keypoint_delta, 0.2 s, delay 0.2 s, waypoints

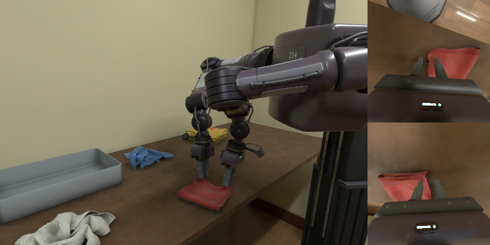R 87 432 874, 5 99 -15, 57 9 81, 30. L 174 430 816, -14 99 0, -57 -8 -82, 30. Base. Camera 1271, 0 25 97, 100 -2 0

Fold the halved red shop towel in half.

R487460490488502500524498500 L487460459490503524522497520 B500500501
